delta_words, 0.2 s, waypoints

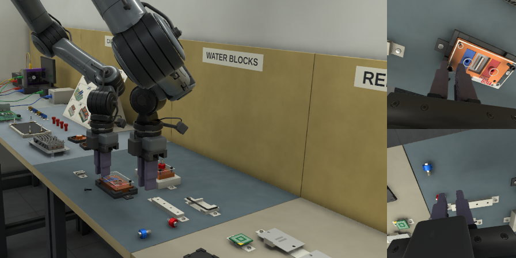R -99 393 991, 0 100 -1, -60 0 80, 18. L -257 456 1237, 0 100 0, 75 0 -66, 16. Base. Camera 505, 1 25 97, 100 -3 0

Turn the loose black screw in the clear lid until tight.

R left 1 up 1 L left 1 down 1 away 1 ccw 29 B500500500
